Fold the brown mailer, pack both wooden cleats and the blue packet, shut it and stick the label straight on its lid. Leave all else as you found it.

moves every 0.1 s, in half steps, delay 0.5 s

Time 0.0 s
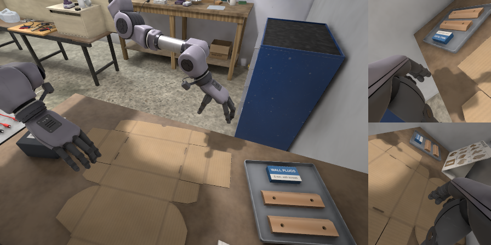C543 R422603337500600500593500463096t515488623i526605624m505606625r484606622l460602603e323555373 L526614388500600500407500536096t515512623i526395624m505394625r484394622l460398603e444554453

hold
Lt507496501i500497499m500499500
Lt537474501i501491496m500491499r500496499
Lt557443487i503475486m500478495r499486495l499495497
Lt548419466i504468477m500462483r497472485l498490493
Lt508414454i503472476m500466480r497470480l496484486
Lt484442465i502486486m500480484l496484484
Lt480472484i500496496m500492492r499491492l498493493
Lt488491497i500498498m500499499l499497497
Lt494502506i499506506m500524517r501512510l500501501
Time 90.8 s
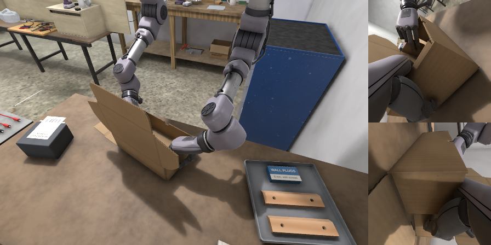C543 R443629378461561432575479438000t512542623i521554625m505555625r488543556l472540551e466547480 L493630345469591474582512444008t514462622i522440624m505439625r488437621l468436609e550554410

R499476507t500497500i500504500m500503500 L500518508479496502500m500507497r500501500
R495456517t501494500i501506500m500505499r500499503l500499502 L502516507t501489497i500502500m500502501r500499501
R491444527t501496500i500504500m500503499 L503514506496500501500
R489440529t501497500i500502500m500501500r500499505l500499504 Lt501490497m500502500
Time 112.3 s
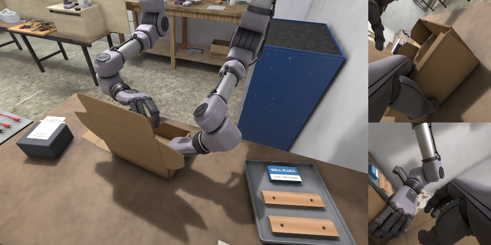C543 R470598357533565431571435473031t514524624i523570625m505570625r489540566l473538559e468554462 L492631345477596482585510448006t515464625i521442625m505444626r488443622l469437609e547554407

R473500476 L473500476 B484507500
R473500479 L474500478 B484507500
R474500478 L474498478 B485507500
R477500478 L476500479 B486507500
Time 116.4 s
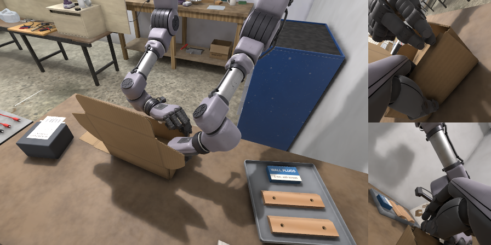C543 R500612365558562448551422464000t515540625i521554625m505551626r489540566l473538559e479551455 L491631346477596482585510448006t515463625i521441625m505443626r488444622l469437609e551542398

R500500500t502516492i499489495m500493496r500500497l500500498
Rt501507496i500494497m500497498r500500497l500500498
Rt500499500i500499500m500502501r500501497l500500498
Rt499498500m500502501r500501497l500501498
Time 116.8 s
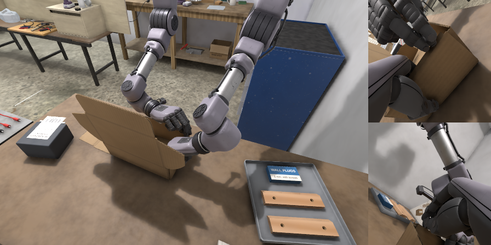C543 R500613365558563448551422464000t515546623i521553625m505547624r489540563l473538557e478551454 L491631346477596482585510448006t515463625i521441625m505443626r488444622l469437609e551542398

Ri500499500r500501499
hold
R499500499t500506497i500495498m500497498r500500502l500500501
Rt502521489i499486494m500489494
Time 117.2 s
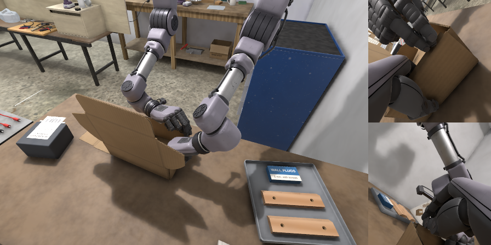C543 R500613365558563448551422464000t515545623i521554625m505548624r489540560l473538554e478551454 L491631346477596482585510448006t515463625i521441625m505443626r488444622l469437609e551542398

Rt503527484i499484492m500487492r500501499l500501499
Rt502518490i499489495m500492495r500501497l500501498
Rt501508496i499494498m500497499
R499500501t500499499i500498500m500501501r500501498l500501498
R496502501t499495501i500501501m500504502r500501498
R494504503r500500501l500500501
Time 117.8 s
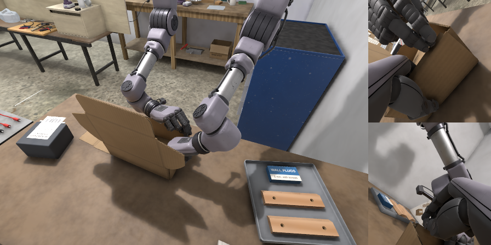C543 R500613364558563448551422464000t515545622i521553625m505548624r488541559l473539554e478551453 L491631346477596482585510448006t515463625i521441625m505443626r488444622l469437609e551542398

R496506501r500499503l500499502
R499508501t500511495i499491496m500494497r500499504l500499503
R501508501t503525485i499482491m500486491
R503508500t504531478i498479488m500482487r500500499l500500499
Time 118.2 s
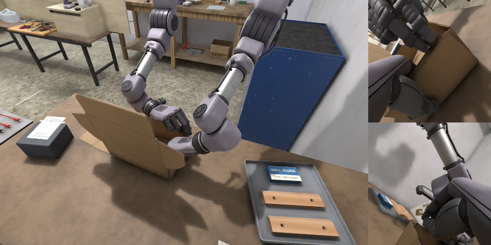C543 R499613365558563448551422464000t515545621i521554626m505548624r488543556l472540551e478551453 L491631346477596482585510448006t515463625i521441625m505443626r488444622l469437609e551542398

R503508500t505529481i498480489m500482488r500501497
R501508501t504524486i499482492m500484491l500501498
Rt499486505i500500501m500505502r500498509l501498507
Rt499490505i500498501m500504502
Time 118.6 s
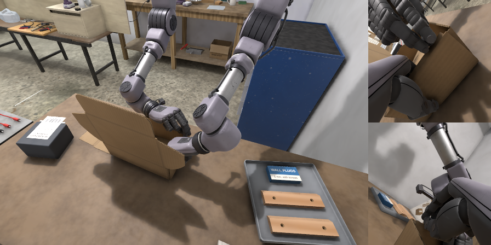C543 R499614365558562448551422464000t516548619i521554626m505550625r488542559l472539553e477550453 L491631346477596482585510448006t515463625i521441625m505443626r488444622l469437609e551542398

Rt499491505 Lt501494498
Rt499491505i500494499l500500502
hold
Rt499492504
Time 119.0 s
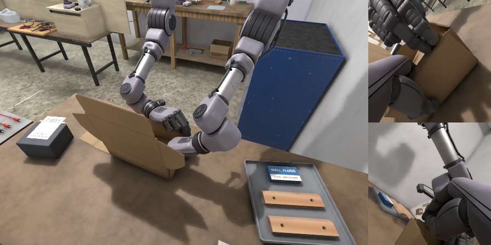C543 R499615364558562448551422464000t515550618i521555625m505549624r488542557l472540552e476550452 L491631346477596482585510448006t515463625i521441625m505443626r488444622l469437609e551542398

R504510501501500501500t500497501i499487496m500495498r500500499
R504512501503500503500t502513493i498478491m500486492r500500497l500500498
R504512501504500504500t504526483i498470486m500479487
R504514501503500506500t505528481i497468485m500479487r500500497l500500497
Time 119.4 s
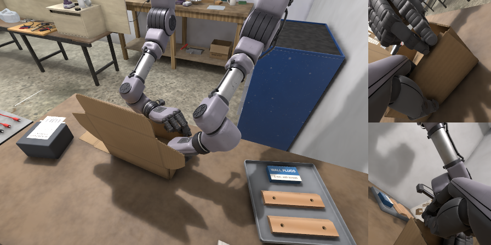C543 R499615364558562448551422464000t516551620i521558628m505553625r489540566l473537559e476550452 L491631346477596482585510448006t515463624i521441625m505443626r488444622l469437609e552542398

R504516501503500506500m500480487r500500497
R501516504504500504500r500500497l500500498
R501518504504502504500r500500497l500500498
Rr500501497l500500498
